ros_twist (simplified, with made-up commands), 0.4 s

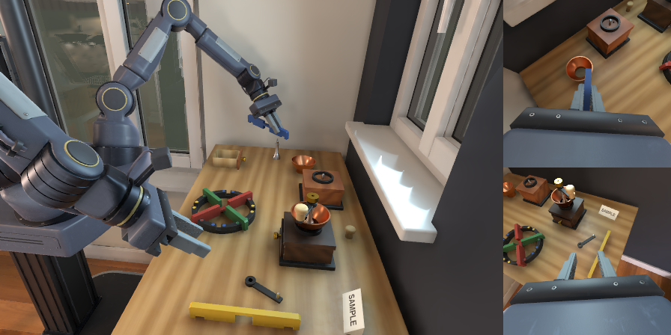R 462 -314 187, 62 34 -71, 48 -88 0, 40. L 580 346 148, 55 -35 -76, -66 -73 -14, 11. Base. Camera 584 -686 529, -8 88 -47, 99 11 3

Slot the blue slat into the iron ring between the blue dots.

right_twist: {linear: {x: 0.000, y: 0.000, z: 0.000}, angular: {x: 0.00, y: 0.00, z: 0.00}}
right_gripper: {position: 0.040}
left_twist: {linear: {x: -0.157, y: -0.139, z: 0.040}, angular: {x: -0.09, y: 0.09, z: -0.69}}
left_gripper: {position: 0.000}
cmd_vel: {linear: {x: 0.000, y: 0.000}, angular: {z: 0.000}}
